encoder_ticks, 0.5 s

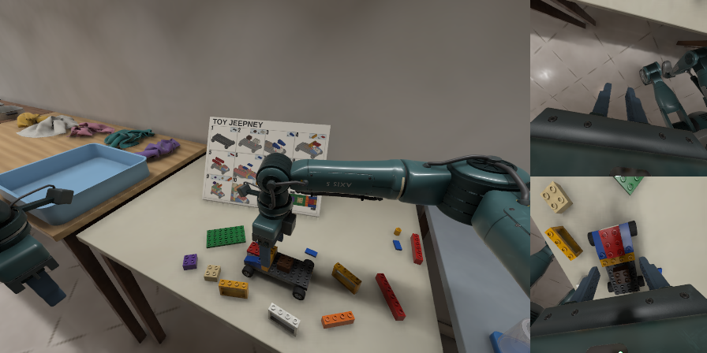R joints 89 23 -94 96 -92 85 13, 452 -53 79, 1 0 -100, 87 -50 1, 69. L joints 114 80 -107 127 97 -93 14, 340 326 149, 0 0 -100, -53 -85 0, 26. Torso joints 291. Base. Camera 119 -7 490, 84 -7 -53, -8 -100 0
3060,2314,980,3141,1003,3020,2195,69,3340,2956,834,3491,3155,995,2213,26,291,0,0,2048

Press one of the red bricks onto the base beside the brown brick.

3057,2552,980,3351,989,3024,2473,34,3340,2956,834,3492,3154,995,2213,26,291,0,0,2048
